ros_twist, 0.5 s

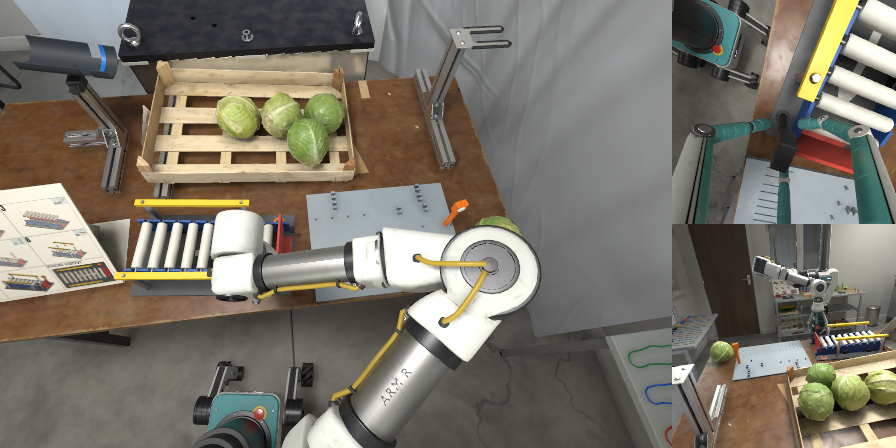R 429 -118 85, 2 -2 -100, 99 -12 2, 44, tips 0 -28 199, 24 14 199, -24 14 199. Base. Camera 227 -263 868, 41 -2 -91, 3 -100 3

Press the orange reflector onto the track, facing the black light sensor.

twist: {linear: {x: 0.007, y: -0.019, z: 0.139}, angular: {x: 0.00, y: 0.00, z: 0.00}}
gripper: {position: 0.045}
thumb: {thumb_x: 0.000, thumb_y: -0.003, thumb_z: 0.000}
index: {index_x: 0.002, index_y: 0.000, index_z: 0.000}
middle: {middle_x: -0.003, middle_y: 0.000, middle_z: 0.000}
cmd_vel: {linear: {x: 0.000, y: 0.000}, angular: {z: 0.000}}
